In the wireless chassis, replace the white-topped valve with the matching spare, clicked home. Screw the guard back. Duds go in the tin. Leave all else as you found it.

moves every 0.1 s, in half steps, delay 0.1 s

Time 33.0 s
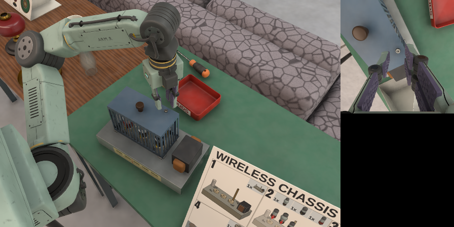C554 R493652370500600500589500545026e413626391

hold
hold
R502510498500500500503
R502522498500500500496
R502528498
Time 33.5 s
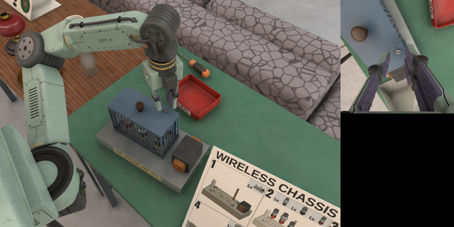C554 R494654370500600500589500545027e413627391

R500526498
R500520498
R500514500
hold
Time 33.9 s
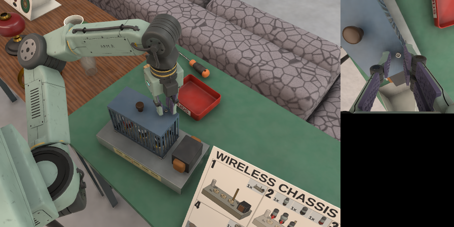C554 R494659369500600500589500545022e412630392

R500504500500500500478
hold
hold
R502502502
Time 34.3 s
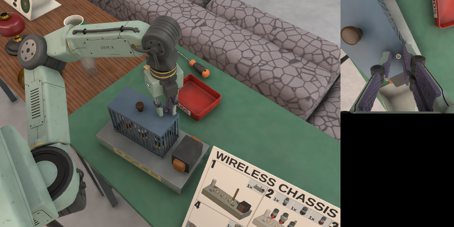C554 R494659369500600500589500545014e412630392

R500502500
hold
hold
hold
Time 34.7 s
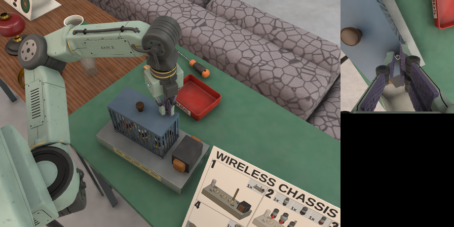C554 R494659370500600500589500545007e412630393

R500502498500496500500e497492495
R500502498500474500500e491480490
R502502498498446500500
R502502498498414502500e480450472
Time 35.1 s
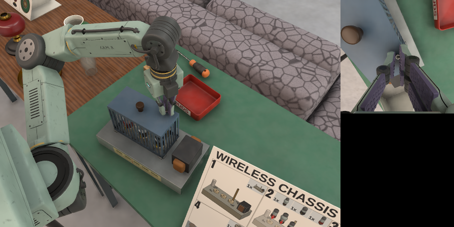C554 R494659370500600501583499556006e411627391

R502502498498390502500e482454473
R502502500500378500500e490476484
R502502500500374500500e497494495
R500502500500374500500e500500500
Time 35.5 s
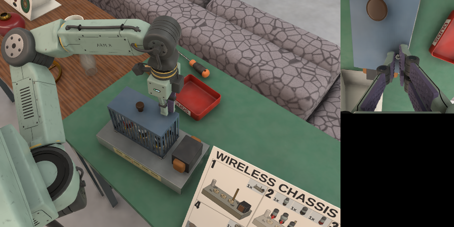C554 R494659369500600500520500598006e408620387

R500502500500374500500e502502502
R500502500500376500500e501506504
R500502500498376500500e503508505
R500502500498376500500e503508505
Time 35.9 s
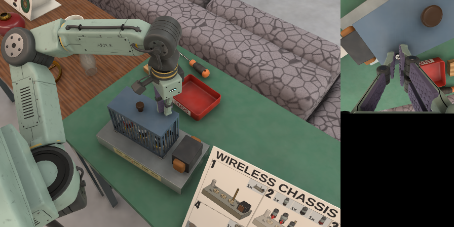C554 R494659370500600500436500577006e409621387

R500502500500374500500e498498498
R500502500500374500500e497494495
R498502500500374500500e496498497
R498502500500374500500e500504502
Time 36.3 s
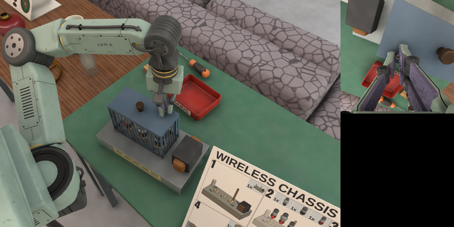C554 R494659370500600500400500499006e408620387

R498502498500376500500e501510506
R498502498500398500500e500504502
R500502498500426500500e498498500
R500502498500460500500
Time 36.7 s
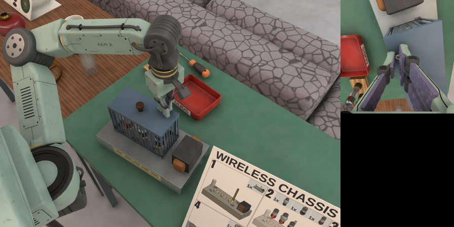C554 R494659370500600500431500427006e408620387

R500502498500486500500
hold
hold
R500502498500500500516
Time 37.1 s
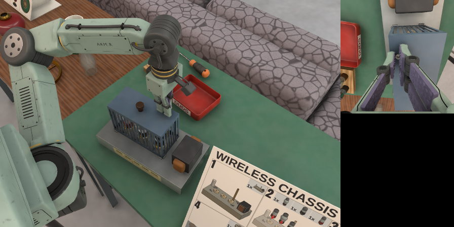C554 R494659370500600500440500420006e408620387

hold
hold
hold
hold
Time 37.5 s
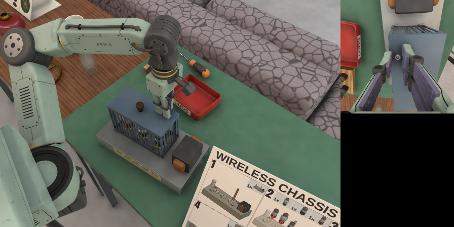C554 R494659370500600500441500419022e408620387

hold
R500502498500522500500
R500502498500558500500
R500500500500592500500
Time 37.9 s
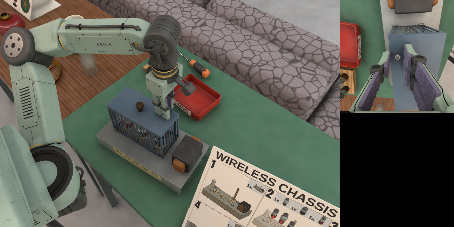C554 R494659370500600500433500426022e410623389

R500500500500614500500e520542524
R500500500500624500500e507518509
R500500498500624500500e502500500
R500498500500624500500e504504503
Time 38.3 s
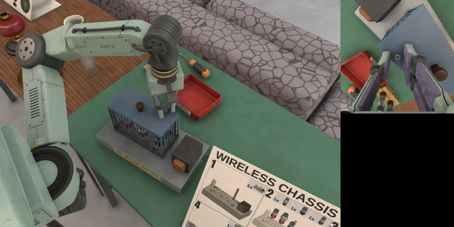C554 R494659370500600500400500498022e412628392

R500500500500624500500e504504503
R500500500500624500500e498498498
R500500498500626500500e497492495
R500500500500626500500e502502500
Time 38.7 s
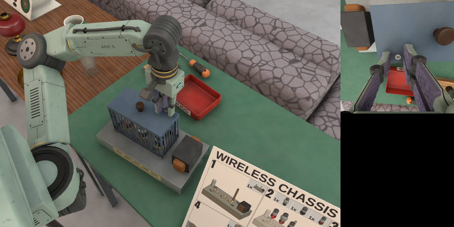C554 R494659370500600500436500577022e412628392

R498500500500624500500e501506504
R498500500500624500500e500502502
R498500500500626500500e496494497
R500500500500624500500e498500500
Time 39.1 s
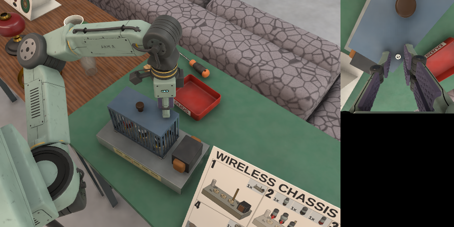C554 R494659369500600500520500598022e412628392

R500500500500624500500e500502500
R500500500500628500500e500502500
R498500502500624500500e498504502
R500500502500626500500e500502502
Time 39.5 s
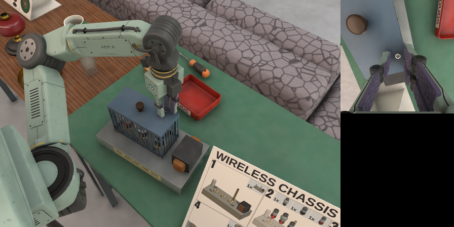C554 R494659369500600500589500546022e412629392

R500500502500626500500e498498500
R500500500500624500500e496496497
R500500500500626500500e496496497
R502500500500624500500e502504502
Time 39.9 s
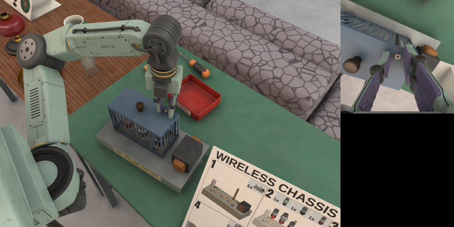C554 R494659370500600500591500459022e412629392

R502502502500624500500e504504503
R502502502498620500500e498500500
R500504500498610500500e501508504
R500502500500580500478
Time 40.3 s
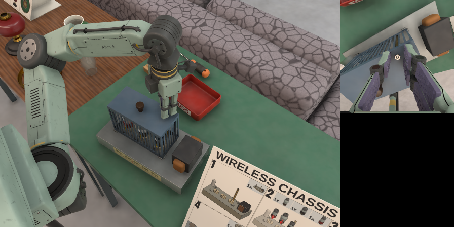C554 R494659370500600500528500404022e412629392

R502502500500538498500
hold
R500502498500500500500
hold
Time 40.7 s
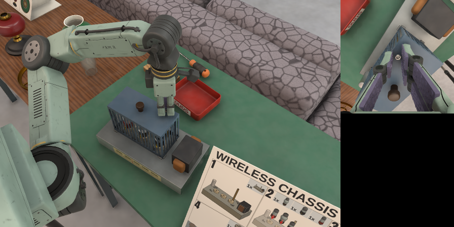C554 R494659370500600500502500400009e414632394

hold
hold
hold
R500502498500478500500e489484492
